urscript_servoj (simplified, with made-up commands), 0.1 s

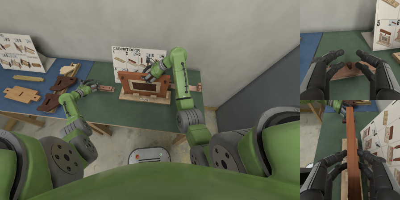R joints -3 -1 54 62 82 -122 70, 565 -11 242, 15 64 -76, 98 -22 1, 16, tips 19 -11 145, 18 21 148, -18 21 147, -18 -11 144. L joints 36 20 18 38 85 -64 18, 674 389 76, 83 -34 -45, -38 -93 0, 29, tips 19 22 146, 18 -22 147, -18 -22 147, -18 22 147. Torso joints 787. Base. Head -5 62. Camera 97 -4 815, 47 -4 -88, -8 -100 0
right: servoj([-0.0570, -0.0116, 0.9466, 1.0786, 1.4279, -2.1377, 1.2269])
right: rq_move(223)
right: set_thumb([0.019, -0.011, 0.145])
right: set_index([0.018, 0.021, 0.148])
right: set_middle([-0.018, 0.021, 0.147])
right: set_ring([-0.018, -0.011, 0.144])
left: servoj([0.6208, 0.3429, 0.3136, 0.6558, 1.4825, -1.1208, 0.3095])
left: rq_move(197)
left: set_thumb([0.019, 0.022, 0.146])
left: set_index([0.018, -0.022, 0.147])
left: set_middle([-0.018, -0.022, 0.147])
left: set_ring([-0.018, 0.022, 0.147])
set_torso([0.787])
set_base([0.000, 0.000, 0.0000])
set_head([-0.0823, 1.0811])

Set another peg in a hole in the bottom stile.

right: servoj([-0.0577, -0.0080, 0.9416, 1.0712, 1.4276, -2.1394, 1.2261])
right: rq_move(254)
right: set_thumb([0.019, 0.011, 0.133])
right: set_index([0.018, -0.016, 0.129])
right: set_middle([-0.019, -0.015, 0.130])
right: set_ring([-0.018, 0.018, 0.126])
left: servoj([0.6148, 0.3683, 0.2857, 0.6336, 1.4907, -1.0992, 0.2762])
left: set_thumb([0.019, 0.023, 0.146])
left: set_index([0.018, -0.023, 0.147])
set_base([0.000, 0.000, -0.0001])
